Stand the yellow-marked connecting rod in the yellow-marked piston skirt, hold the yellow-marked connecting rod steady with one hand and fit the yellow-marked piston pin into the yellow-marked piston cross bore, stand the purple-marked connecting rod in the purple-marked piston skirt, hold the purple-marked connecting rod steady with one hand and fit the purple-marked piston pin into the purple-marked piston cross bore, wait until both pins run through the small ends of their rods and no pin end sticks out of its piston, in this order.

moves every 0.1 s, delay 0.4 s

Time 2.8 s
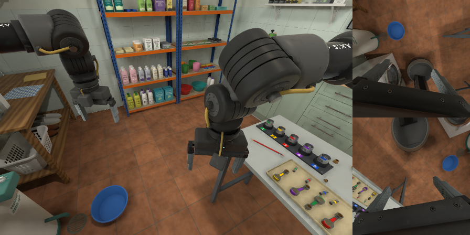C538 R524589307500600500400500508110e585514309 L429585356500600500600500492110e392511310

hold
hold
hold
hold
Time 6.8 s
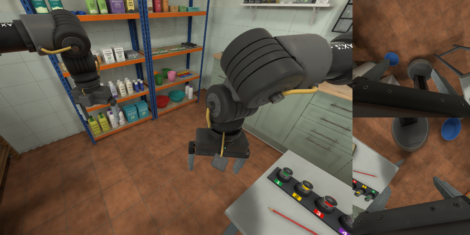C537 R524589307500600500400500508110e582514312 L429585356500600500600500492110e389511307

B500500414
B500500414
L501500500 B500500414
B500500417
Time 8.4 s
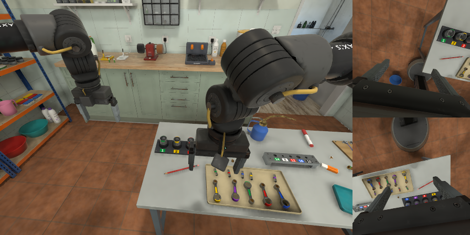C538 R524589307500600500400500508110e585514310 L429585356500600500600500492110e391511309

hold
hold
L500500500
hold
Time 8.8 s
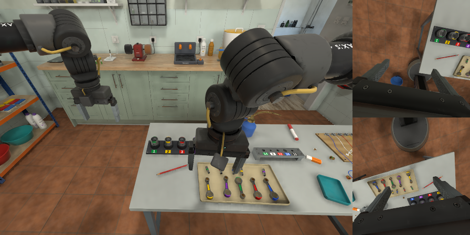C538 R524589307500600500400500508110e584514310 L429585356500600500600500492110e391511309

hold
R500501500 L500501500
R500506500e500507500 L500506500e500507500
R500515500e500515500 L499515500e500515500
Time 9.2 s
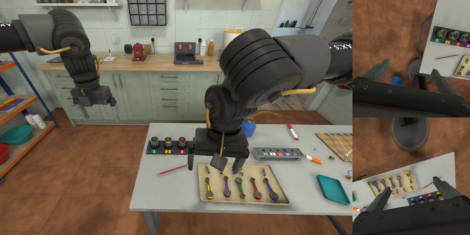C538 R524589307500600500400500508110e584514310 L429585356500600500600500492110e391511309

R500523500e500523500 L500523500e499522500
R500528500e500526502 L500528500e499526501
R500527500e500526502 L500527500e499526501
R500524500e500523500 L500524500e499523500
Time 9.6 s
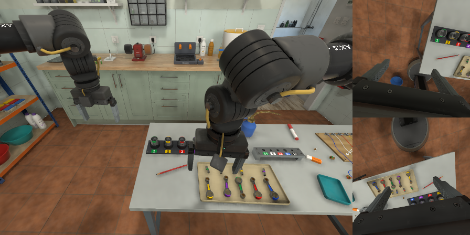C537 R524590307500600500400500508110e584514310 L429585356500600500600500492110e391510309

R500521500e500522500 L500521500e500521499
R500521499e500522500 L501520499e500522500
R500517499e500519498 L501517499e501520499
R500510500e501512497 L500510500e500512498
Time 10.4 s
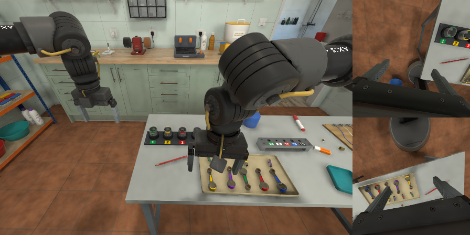C538 R524590307500600500400500508110e584514310 L429586356500600500600500492110e391511309

hold
R501503502501500500460 L502501501500501500500
R503508506503499500460e501497498 L504501502500503499460e503497500
R508519515508499500460e503494496 L509503505500508496460e504496500
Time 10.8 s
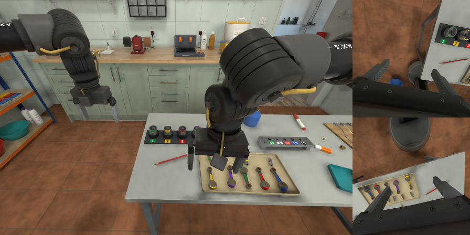C537 R524589307500600500400500508110e584514310 L429585356500600500600500492110e391511309

R512529524513498500460e502493496 L513505508500512494460e504498501
R515539531517497499460e499496498 L517507510501516493460
R516543535518497499463e494497500 L520508512501518492460
R515544531516498499500e491506505 L521508513502518491462
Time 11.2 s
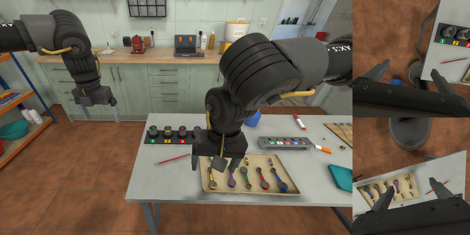C538 R525591309500600503400500507084e585514310 L430586357501600500599499489100e392511309

R512542525514498499500e492518511 L521508513502519491500
R508534515509499500500e496525512 L520507512503518491500
R504525507505499500500e496520509 L521508512503518491500
R501514502 L521507512504518491500
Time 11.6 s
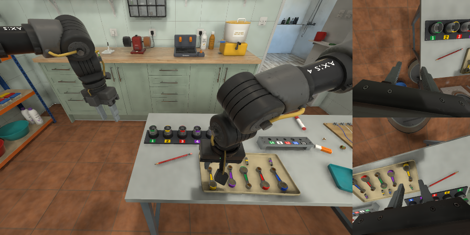C538 R530607321501597524400500504031e584512309 L437588361511599499594490468043e393511310

L521508512505518491500
R499501500 L520507512506518491500
R500500500 L520508513506518491500
L520507513506517491500
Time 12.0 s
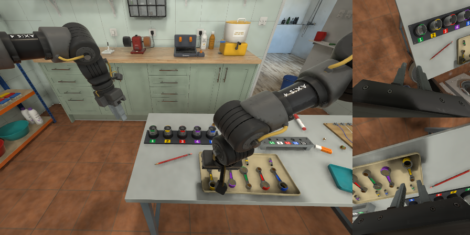C538 R533619326501594534400500503029e582520313 L445591366522597499581481445026e395515313

L521507512506517491500
L521507512507517491500
L521507512508517491500
L520507513508517491500
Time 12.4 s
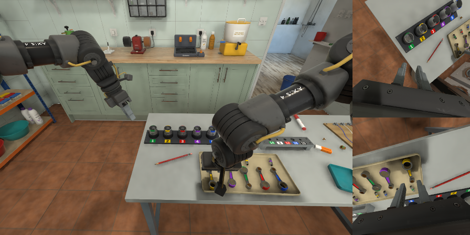C538 R533620326501594534400500502029e581521314 L452594370532595499565477428026e397519316

L520507513508516491500
L520507512509516491500
L521507512510516491500
L520507512510515491500
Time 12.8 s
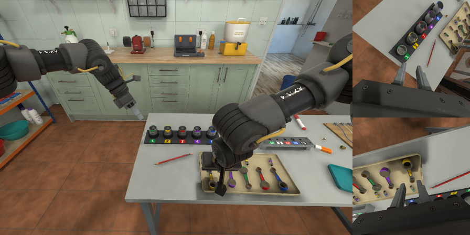C538 R533620326501594534400500502029e581521313 L461597376544590498540478411026e400523319

L519507512510515491500
L518506511510514491500
L516505510509512492500
L512504507507508494500
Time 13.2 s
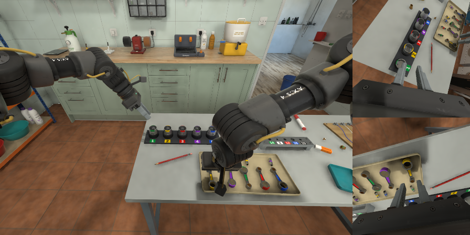C538 R533620326501594534400500502029e581521313 L469600381554584497517486402026e403528322

L507502504504504497500
hold
L501500500
hold
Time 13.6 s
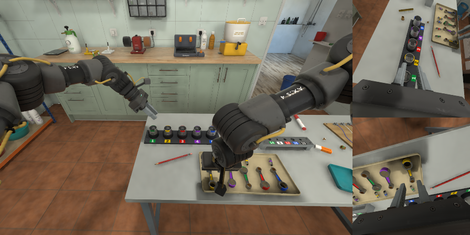C538 R533620326501594534400500502029e581521313 L476602385563578497498497400026e407534325

hold
R500501500500500500493
R500503500
R500508500500499500500
R500514499
R500521499
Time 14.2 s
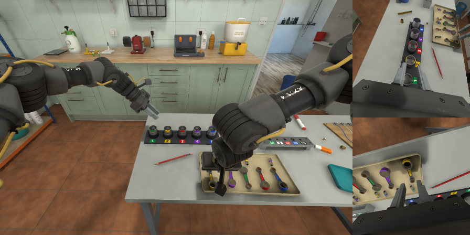C538 R533620326501594534400500502029e581521313 L477603386564577497496500400026e408535326

R500523500
R500522500
R500519500
R500514500
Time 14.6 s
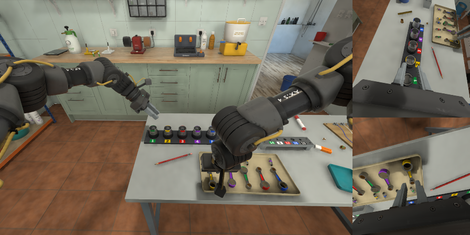C538 R533623326501594534400500502022e581524315 L477603386564577497496500400026e408535326

R500508499
hold
hold
hold
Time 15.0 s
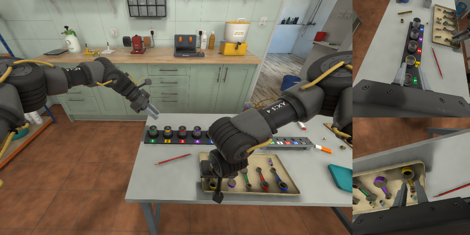C538 R533631326501594534400500502022e580531317 L477603386564577497496500400026e408535326

R500500500500500501484
hold
hold
hold
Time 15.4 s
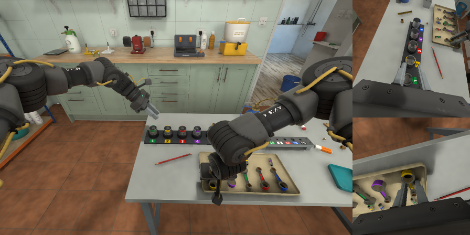C538 R533633326501594534400500502022e580533318 L477603386564577497496500400026e408535326

hold
hold
hold
hold
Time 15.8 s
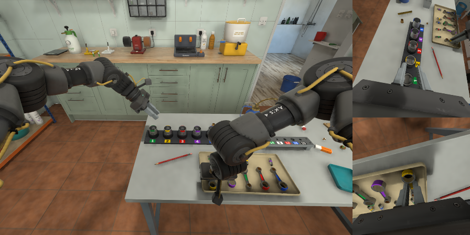C538 R533633326500594534400499502012e580533317 L477603386564577497496500400026e407535326

R501496500
R500491500
R499482501501502500500
R497475504502505501500
R493474509504513505500
R489478515506520508500
R486484519508526511500e484488499
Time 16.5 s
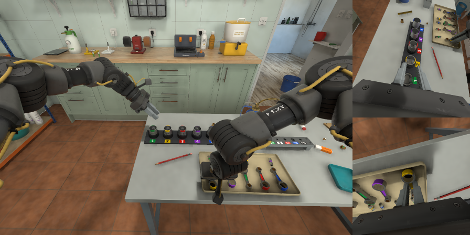C538 R533632326500594534400500502011e581532317 L477603386564577497496500400026e408535326

R483487523509530514500e480492500
R482488523510531516500
R482488523510530516500e477491499
R483487523510530517500e474487497
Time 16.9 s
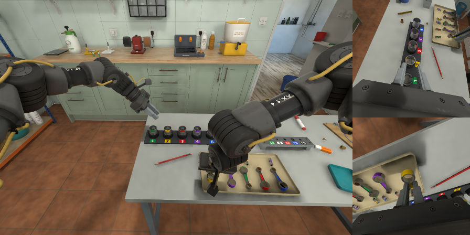C537 R531623330500592539402493517011e579525316 L477603386564577497496500400026e408535326

R483487523510529518500e476490497
R483488523511529520500e481498499
R483489523511528521500e483504501
R483490523510528522500e482504501
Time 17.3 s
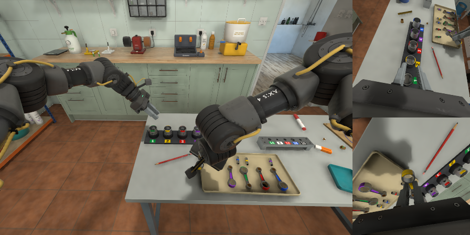C538 R524618338501587550420471552011e571522315 L477603386564577497496500400026e408535326

R483491523510527522500e475495497
R482491523511526523500e475496497
R482491522511525524500e479503499
R483492522510524525500e485510502
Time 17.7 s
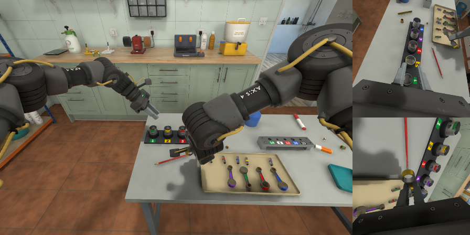C538 R518614347501580559451449570011e563520315 L477603386564577497496500400026e408535326

R484493523510523525500
R483493523511522526500
R483494522511521527500
R482495522511521528500
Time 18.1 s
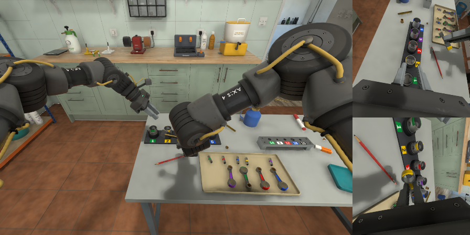C537 R510610357501571571503429571011e554520314 L477603386564577497496500400026e408535326

R483496522510520529500
R483496522510519529500
R483496522511518529500
R482496522511517530500
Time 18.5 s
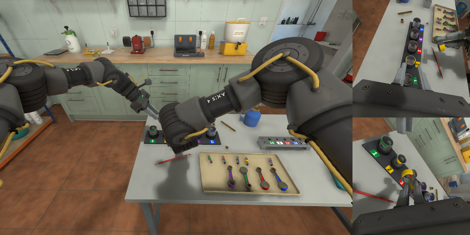C538 R503608366501561580548430553011e548526315 L477603386564577497496500400026e408535326

R482496521511515531500
R483495521510514530500
R485496519510512528500
R489500514508509522500
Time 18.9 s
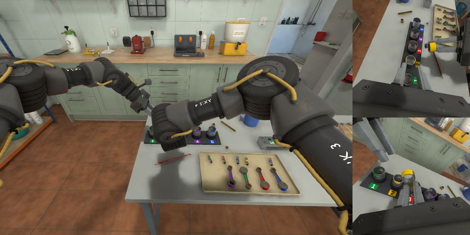C538 R496606375502550587583451526011e543534316 L477603386564577497496500400026e407535326

R493506509505505514500
R496512504502502507500
R499517501e504519503
R500514500e506517502
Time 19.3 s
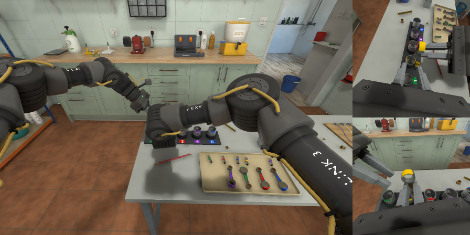C538 R490605382502540592598482506011e540543317 L477603386564577497496500400026e408535326

R501509500e506513503
R500503500e503506502
R500501499
hold
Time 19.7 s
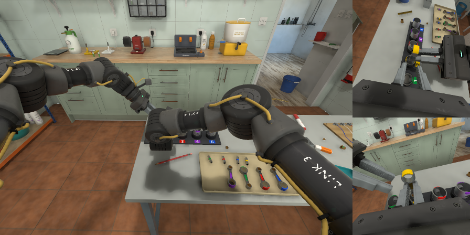C538 R488609386502535594600500498011e540549318 L477603386564577497496500400026e408535326

hold
hold
R501500500
R501502500501501500500 L500500499
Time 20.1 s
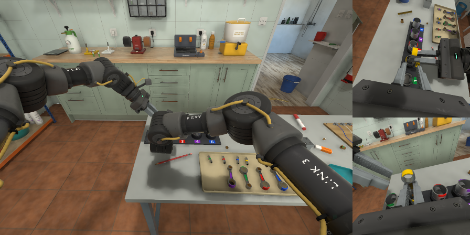C538 R488611386502535594600500498011e541553318 L477603386564577497496500400026e408535326

R501504500 L501500498
R500507499 L504502498
R500509499 L508504498
R500510499 L515508499500499500500
R500510500 L520510500
R500508500 L523512500500499500500
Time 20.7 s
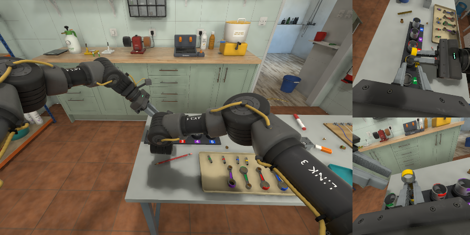C538 R488612386503534594600500497011e541554318 L477603385564577497496500400026e407535326

R501507500e503507501 L522512500501499500500e511506504
Re506507501 L518510499e509506503
L512507499500499500500e506503502
L507504499
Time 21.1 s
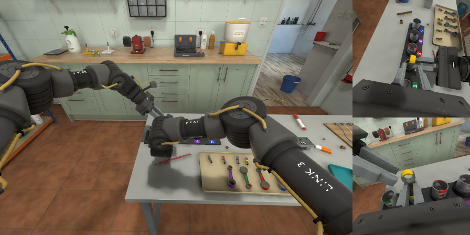C538 R488616386502534594600500498011e540556318 L482606385564577498497500400026e410538327

hold
hold
L500500500500500499482
L500500500
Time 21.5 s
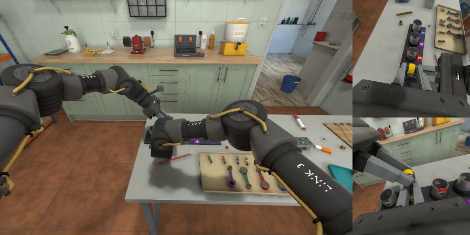C538 R488618386502534594600500497011e541558318 L490610385564577499498500400026e414540328

hold
hold
hold
hold
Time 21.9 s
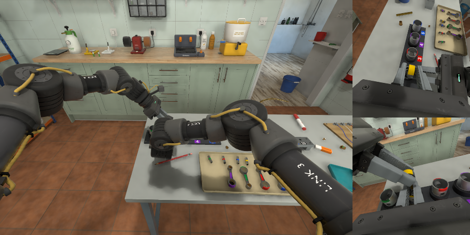C538 R488618386502534594600500498011e542558318 L490610385565576499498500400025e414540328

hold
hold
R500500500500500500515
hold
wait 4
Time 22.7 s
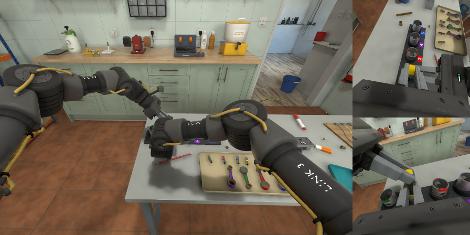C538 R488618386502534594600500498011e542558318 L490610385565576499498500400014e414540328

hold
R500499498
R500497494
R504493485498500500500
R510490476496500500500
R522488471491501501500e512485502
R536488470486502501500e511453502
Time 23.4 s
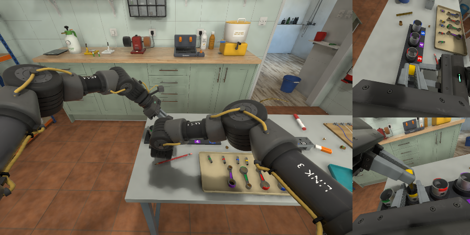C538 R488617386502534594600500498026e542558318 L490610385565576499498500400014e414540328

R549486472483504500500e519433500
R556487472480505500500e532432497
R557490472479505500500e539436493
R558493472478505500503e542439488
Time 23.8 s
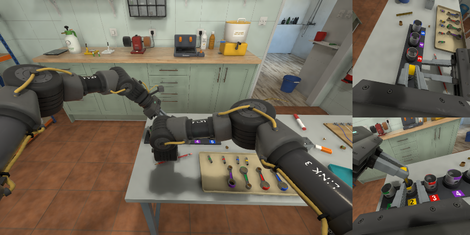C538 R492615377502540592600500498026e546558319 L490610385565576499498500400014e414540328

R557498471478505500500e543447485
R556502471478505500500e549464486
R556505471481505500500e554480488
R556508472484504501500e556493489
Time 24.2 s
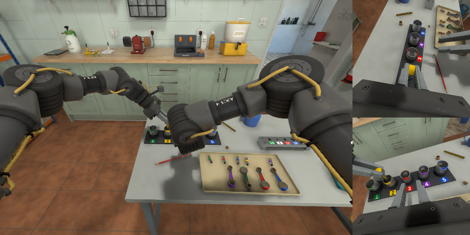C538 R514610365506563578600500493026e556533318 L490611385565576499498500400014e414541328

R556511473490504501500e554499489
R556514474494504501500e553505488
R554518474498503501500e552513488
R552520476499503502500e555521486
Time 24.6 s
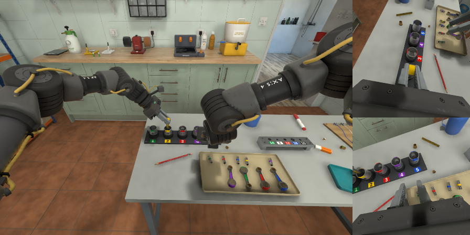C538 R536610354510581558599497487029e575518313 L490610385565576499498500400014e414540328

R549519477500503502500
R544516481
R531510486500502500500
R517505492500501500500
